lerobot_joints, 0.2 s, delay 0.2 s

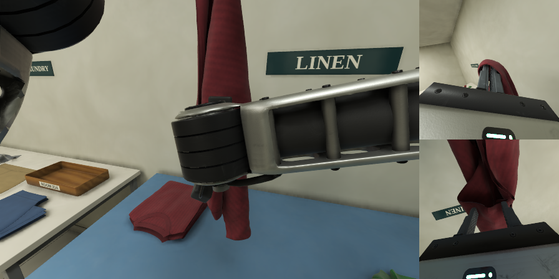R joints 124 1 -97 104 -141 84 -78, 481 115 1322, 97 19 -14, -20 98 0, 53. L joints 144 -2 -111 46 -143 92 35, 538 155 1656, 63 74 26, 74 -46 -49, 5. Torso joints 488. Base. Head 18 18. Camera 129 29 1406, 91 29 -31, 31 -95 0
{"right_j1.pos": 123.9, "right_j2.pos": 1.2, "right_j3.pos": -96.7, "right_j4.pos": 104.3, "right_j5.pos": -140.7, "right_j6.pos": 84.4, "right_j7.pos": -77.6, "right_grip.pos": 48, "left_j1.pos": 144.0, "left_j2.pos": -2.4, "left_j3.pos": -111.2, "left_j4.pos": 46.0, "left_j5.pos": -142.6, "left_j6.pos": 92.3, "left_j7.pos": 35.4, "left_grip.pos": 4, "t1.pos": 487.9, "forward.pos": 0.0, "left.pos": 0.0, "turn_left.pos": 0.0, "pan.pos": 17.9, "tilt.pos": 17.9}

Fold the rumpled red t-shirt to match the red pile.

{"right_j1.pos": 123.9, "right_j2.pos": 1.2, "right_j3.pos": -96.8, "right_j4.pos": 104.2, "right_j5.pos": -140.7, "right_j6.pos": 84.3, "right_j7.pos": -77.6, "right_grip.pos": 39, "left_j1.pos": 144.0, "left_j2.pos": -2.4, "left_j3.pos": -111.2, "left_j4.pos": 46.0, "left_j5.pos": -142.7, "left_j6.pos": 92.3, "left_j7.pos": 35.6, "left_grip.pos": 3, "t1.pos": 488.0, "forward.pos": 0.0, "left.pos": 0.0, "turn_left.pos": 0.0, "pan.pos": 17.7, "tilt.pos": 17.9}
